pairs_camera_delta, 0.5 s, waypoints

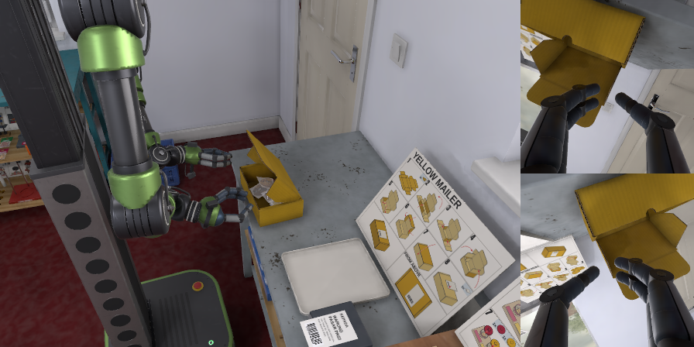R -45 83 1242, 84 -22 50, -48 -73 48, 22, tips 0 -20 145, 12 19 147, -12 19 146. L -112 -54 1411, 99 8 12, -8 -39 92, 22, tips 0 20 145, 12 -19 147, -12 -19 146. Base. Camera 977, -3 -77 -63

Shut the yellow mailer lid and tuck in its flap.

R: position x=-25 y=-41 z=-29 grip=+41 thumb thumb_x=+0 thumb_y=-24 thumb_z=+0 index index_x=+0 index_y=+24 index_z=+0 middle middle_x=+0 middle_y=+24 middle_z=+0 | L: position x=+7 y=-38 z=+21 rotation rx=+3.6 ry=-26.1 rz=+16.4 grip=+18 thumb thumb_x=+0 thumb_y=+9 thumb_z=+0 index index_x=+0 index_y=-9 index_z=+0 middle middle_x=+0 middle_y=-9 middle_z=+0 | base forward=+0 left=+0 turn_left=+0.0
